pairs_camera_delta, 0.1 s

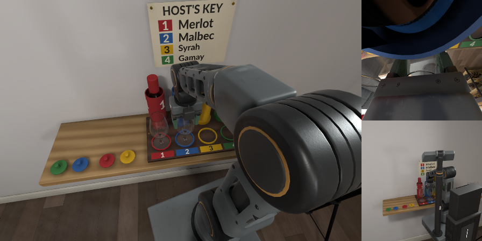R 16 1 597, 1 65 76, 97 -19 15, 64. Base. Camera 592, 0 -64 -77

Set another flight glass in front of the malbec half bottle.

position x=+0 y=+1 z=+1 rotation rx=+0.2 ry=-0.1 rz=+0.1 grip=+13 | base forward=+0 left=+0 turn_left=+0.0
